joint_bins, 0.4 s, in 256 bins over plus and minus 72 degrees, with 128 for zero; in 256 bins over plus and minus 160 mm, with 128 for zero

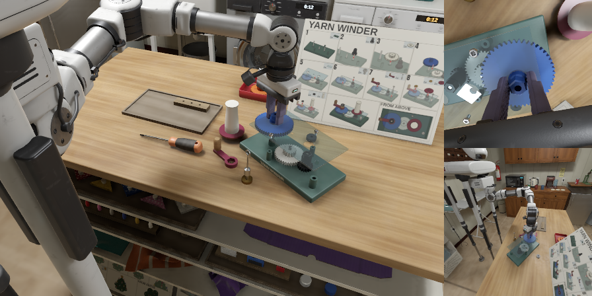R joints -15 97 95 95 83 85 134, 695 -289 936, 0 0 -100, 55 84 0, 25. Torso joints 666. Base. Camera -60 -451 1470, 71 29 -64, 37 -93 -1

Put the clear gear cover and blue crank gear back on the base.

128 127 129 128 129 127 128 35 128 128 128 128
